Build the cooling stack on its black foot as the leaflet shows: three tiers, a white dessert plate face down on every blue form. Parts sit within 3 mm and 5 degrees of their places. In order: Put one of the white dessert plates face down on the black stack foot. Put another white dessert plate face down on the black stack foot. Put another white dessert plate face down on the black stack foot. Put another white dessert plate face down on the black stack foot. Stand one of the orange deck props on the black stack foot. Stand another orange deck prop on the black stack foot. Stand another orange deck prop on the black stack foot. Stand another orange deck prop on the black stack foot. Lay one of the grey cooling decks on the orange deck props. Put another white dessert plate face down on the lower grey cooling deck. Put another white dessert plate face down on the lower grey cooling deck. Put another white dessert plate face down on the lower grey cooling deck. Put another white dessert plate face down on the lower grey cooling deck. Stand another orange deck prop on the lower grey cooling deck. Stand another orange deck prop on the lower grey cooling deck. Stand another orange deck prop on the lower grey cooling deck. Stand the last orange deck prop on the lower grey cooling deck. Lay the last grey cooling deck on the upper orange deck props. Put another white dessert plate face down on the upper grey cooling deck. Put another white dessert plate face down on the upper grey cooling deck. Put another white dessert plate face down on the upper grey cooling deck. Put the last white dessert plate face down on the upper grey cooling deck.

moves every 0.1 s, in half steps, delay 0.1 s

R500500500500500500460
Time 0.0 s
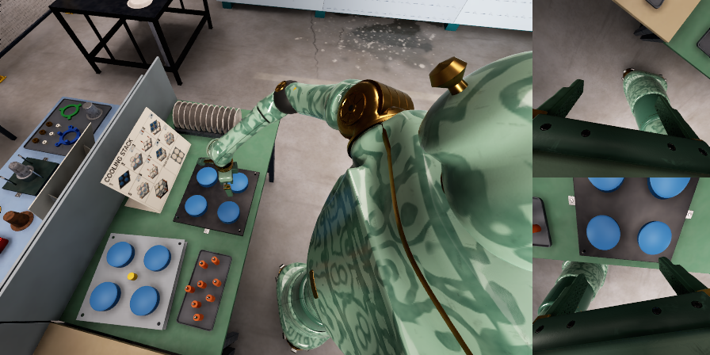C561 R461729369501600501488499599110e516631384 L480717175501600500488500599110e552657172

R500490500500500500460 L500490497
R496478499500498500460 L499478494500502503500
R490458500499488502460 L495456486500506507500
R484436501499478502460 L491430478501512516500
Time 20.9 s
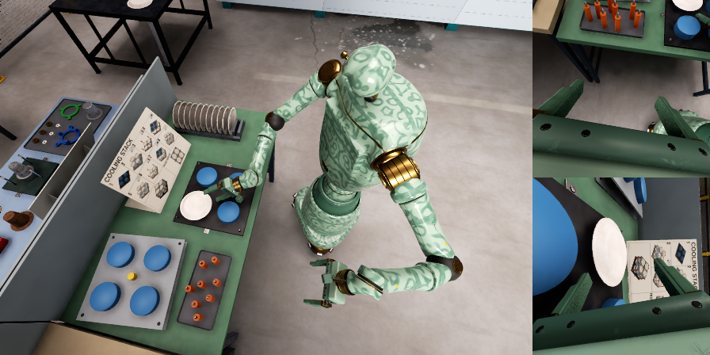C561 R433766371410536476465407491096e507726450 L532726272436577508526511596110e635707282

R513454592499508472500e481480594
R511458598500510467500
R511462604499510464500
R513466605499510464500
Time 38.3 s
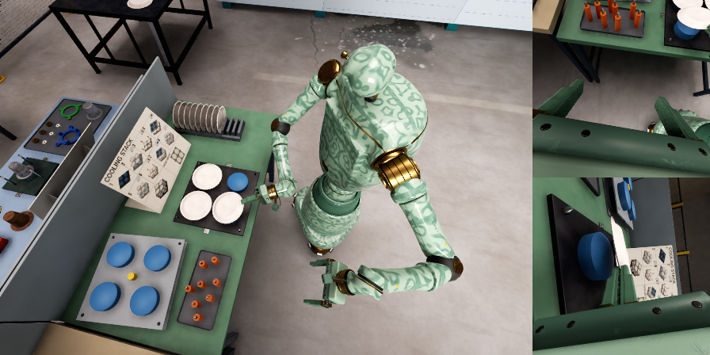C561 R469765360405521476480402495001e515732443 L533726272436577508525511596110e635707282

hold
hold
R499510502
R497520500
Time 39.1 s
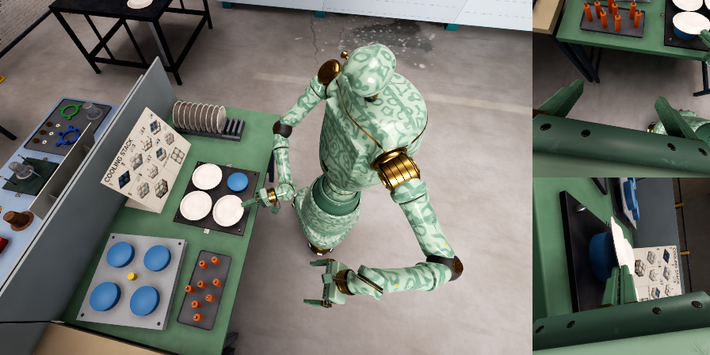C561 R468771360405521476480402494001e517733441 L533726272436577508525511596110e635707282

R500508500
hold
R502500501
hold
R500498500502500501540
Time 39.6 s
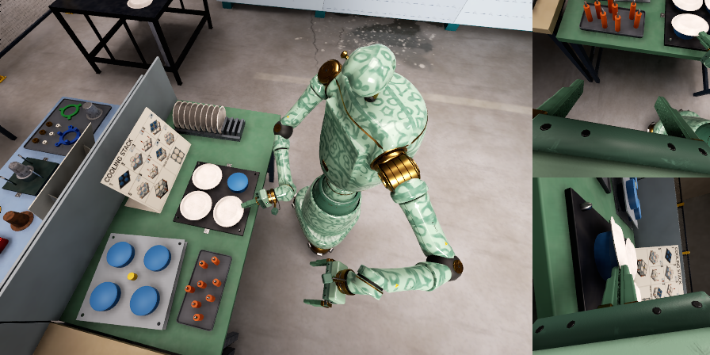C561 R468773360405521476479402494001e517733440 L533726272436577508526511596110e635707282

R500498500502500501540
R500498500500500500540
R502500501500500500525
hold
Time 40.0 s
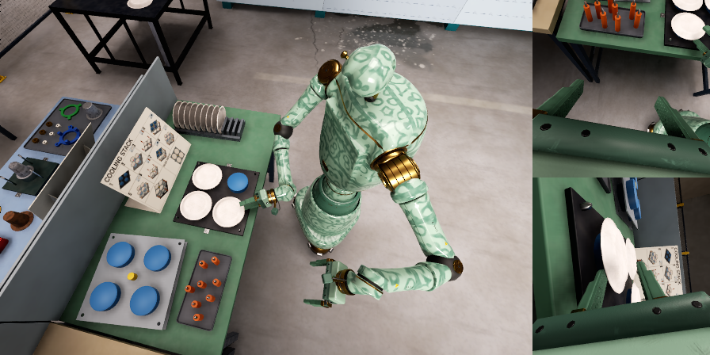C561 R468773360405521476480402494063e517733440 L532726272436577508526511596110e635707282

hold
R502498501
R514494505
R523488513500500497500
R511472538498500493500
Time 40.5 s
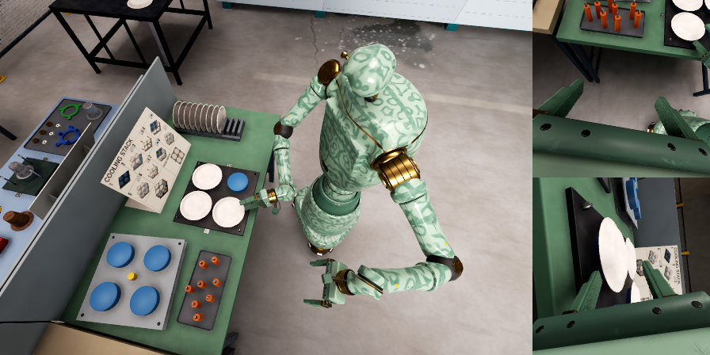C561 R470772360405521476480402493063e518734441 L532726272436577508526511596110e635707282

R492458567497502488500e464490578
R477458586497504478500e460480593
R471464594496504472500e467476600
R471466598497504470500e471470604
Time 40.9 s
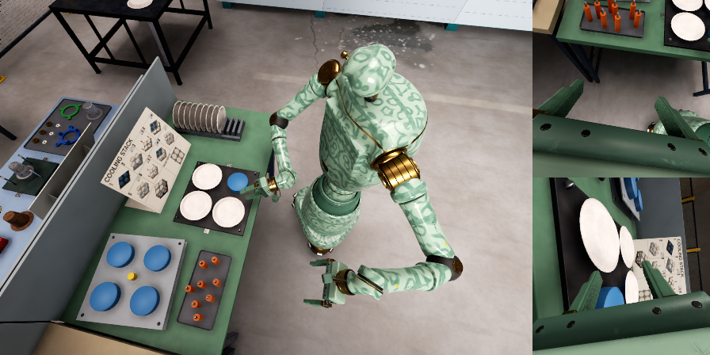C561 R469764376409534477466406496063e510731462 L532726272436577508526511596110e635707282

R469470600496504469500e477464600
R468472599496506469500e482458599
R469474600496506469500e487450596
R471476601497506468500
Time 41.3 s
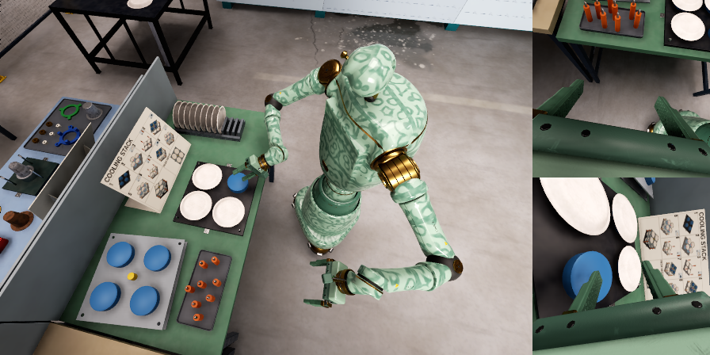C561 R462758397418553478445416500063e506722484 L532726272436577508526511596110e635707282

R471476601497504468500
R471478601496504469500
R471476601496506469500
R471478601497506468500
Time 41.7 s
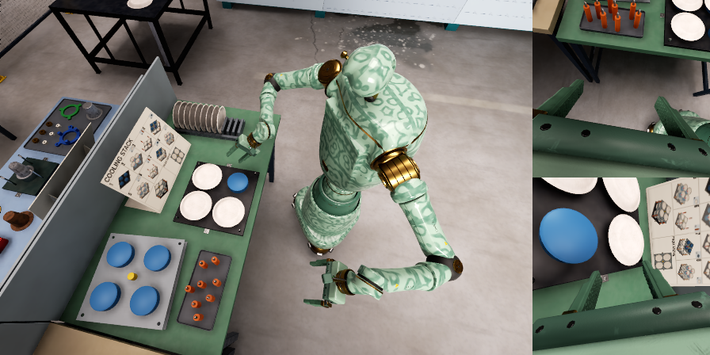C561 R456753420432571479427432504063e508708504 L532726272436577508526511596110e635707282

R471478601495504466500
R473478602495504466500
R474478601496504469500
R474480601496504469500
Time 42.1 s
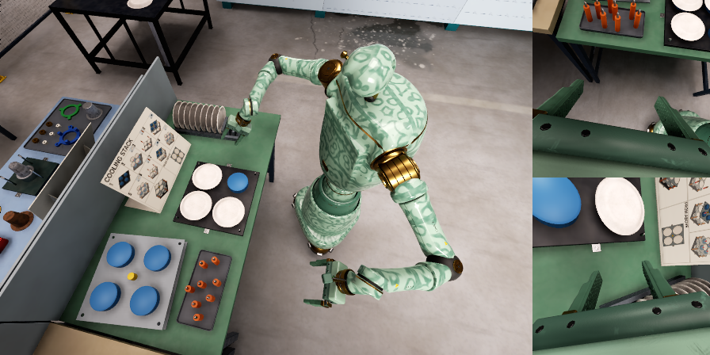C561 R451749439449583479414449508063e512698515 L532726272436577508526511596110e635707282

R474480601497506468500
R475482599497506468500
R475482599496504469500
R474482601496504469500
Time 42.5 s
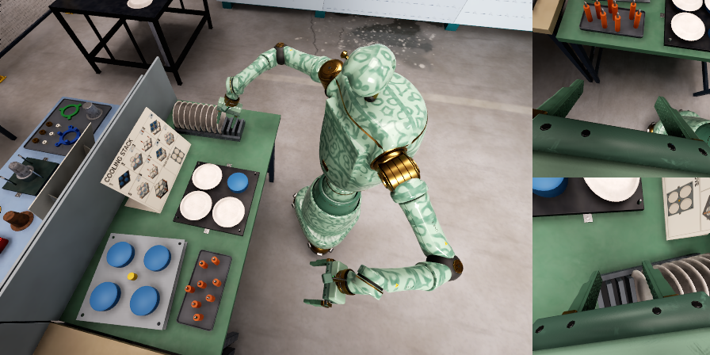C561 R444744464472593478404474514063e517690522 L532726272436577508526511596110e635707282

R475484599496504469500
R476486595496504472500
R476490587498504476500
R483496565501502486500
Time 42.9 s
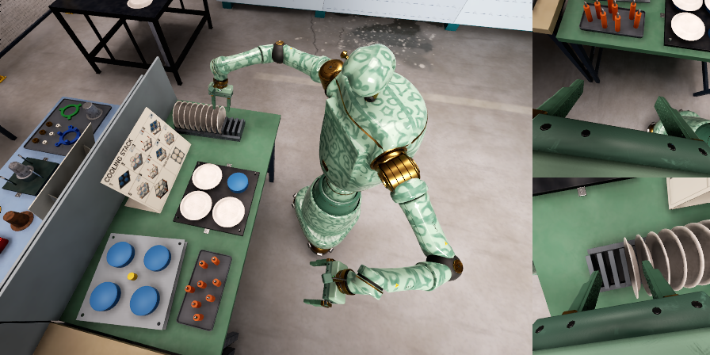C561 R439741484490596474402494517063e514689519 L532726272436577508525511596110e635707282

R490502540
R495504519501500498500
hold
hold
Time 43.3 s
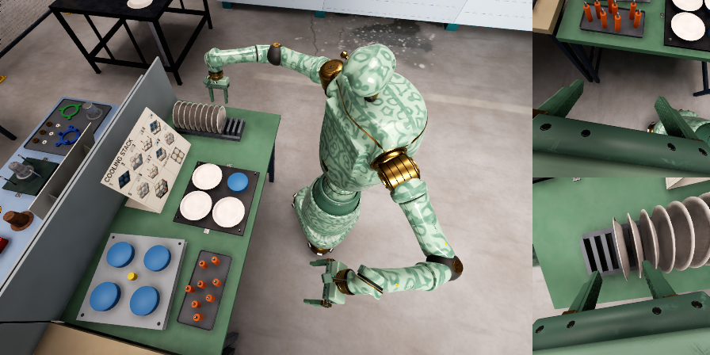C561 R436741494497596474402501517063e510689516 L533726272436577508525511596110e635707282

hold
R501506498502502501461
R501516496
R498526493e500504497
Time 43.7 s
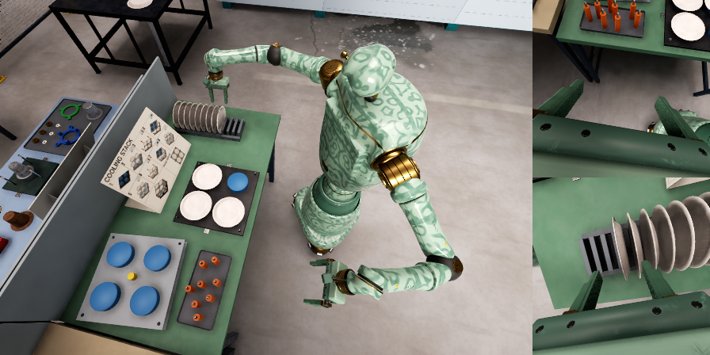C561 R436741494496597474402501518048e510689516 L532726272436577508526511596110e635707282

R497530490e496504495
R499526492
R501522496
R501518496
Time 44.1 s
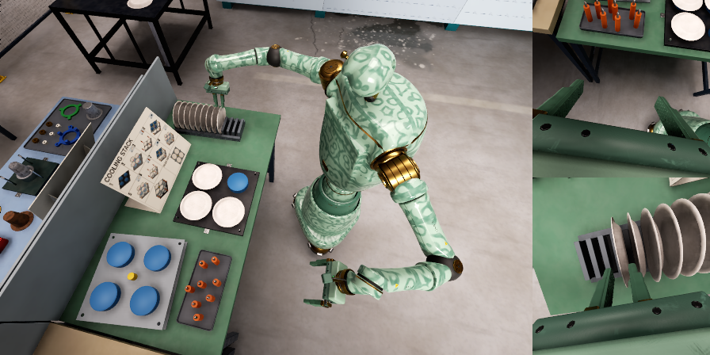C561 R436748492496597475402501518024e510690515 L532726272436577508526511596110e635707282

R501514496
R500508497
hold
hold
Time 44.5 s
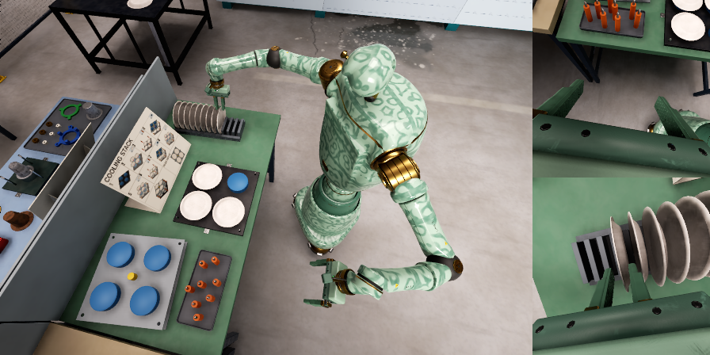C561 R436751491496597475402501518024e510692514 L532726272436577508525511596110e635707282

hold
R500498500500500500476
hold
hold
